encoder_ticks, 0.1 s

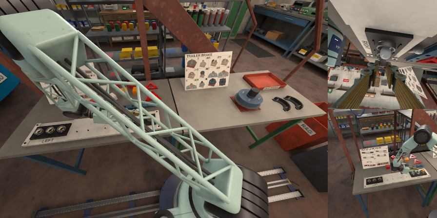R joints -53 54 102 -34 87 -14, 507 313 81, 0 -92 -39, 100 0 0, 24. Torso joints 111. Base. Camera 56 199 675, 63 -10 -77, -15 -99 0
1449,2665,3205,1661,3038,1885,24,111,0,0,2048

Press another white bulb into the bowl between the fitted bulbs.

1449,2668,3205,1660,3034,1886,15,111,0,0,2048
